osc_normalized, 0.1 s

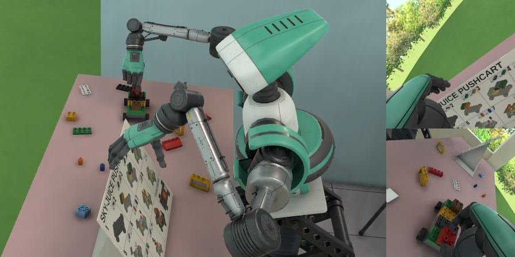R 496 -477 76, -1 0 -100, -9 100 0, 15, tips 15 26 124, 15 68 125, 7 45 62, -10 43 56, -22 42 51. L 416 269 322, 0 0 -100, -100 0 0, 96, tips 15 12 123, 21 -106 124, 4 -106 125, -12 -107 122, -28 -104 102. Base. Camera 310 1462 1251, -1 -82 -57, -100 -4 8

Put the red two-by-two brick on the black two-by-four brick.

[-0.003, -0.003, 0.001, 0.000, 0.000, 0.000, 1.00, 0.000, 0.000, 0.000, 0.000, 0.000, 0.000, 0.000, 0.000, 0.000, 0.000, 0.000, 0.000, 0.000, 0.000, 0.000, 0.000, 0.000, 0.000, 0.000, 0.000, 0.000, -1.00, 0.000, 0.000, 0.000, 0.000, 0.000, 0.000, 0.000, 0.000, 0.000, 0.000, 0.000, 0.000, 0.000, 0.000, 0.000, 0.000, 0.000, 0.000]
